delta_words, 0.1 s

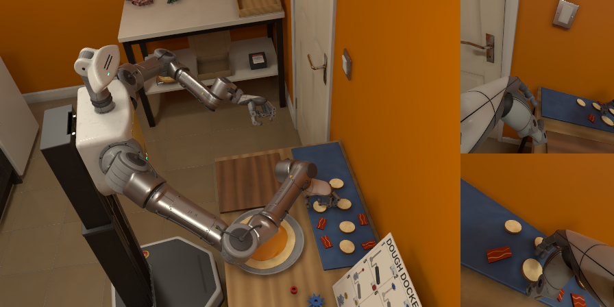R 174 1296 1018, 0 100 -1, 100 0 0, 63, tips 12 12 134, 25 91 136, 7 91 135, -11 44 72. L 6 1197 1380, 32 64 -69, -91 0 -42, 17, tips 16 -27 123, 18 -74 124, 7 -47 80, -11 -43 71. Base. Camera 1330, -8 70 71, 99 12 0

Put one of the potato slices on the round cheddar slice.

R right 1 down 7 tipaway 0 open 1t500499500i500500500m500500500r500501500 L right 0 close 1t500500500i499500500m499500500r500500500 B500500500
